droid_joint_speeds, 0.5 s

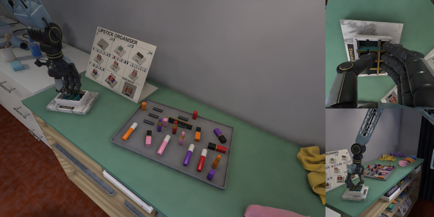R joints -29 50 -6 107 15 17 -11, 663 270 69, 11 5 -99, 92 36 11, 10, tips 0 -19 176, 30 15 178, 0 14 178, -30 14 178. Torso joints 642. Camera 224 -422 581, 70 30 -65, 45 -89 8

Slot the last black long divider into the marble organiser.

[0.09, -0.14, -0.06, 0.07, 0.07, 0.07, -0.17, 0.92, 0.000, 0.002, 0.000, 0.000, 0.002, 0.000, 0.000, 0.004, 0.000, 0.000, 0.004, 0.000, 0.000]
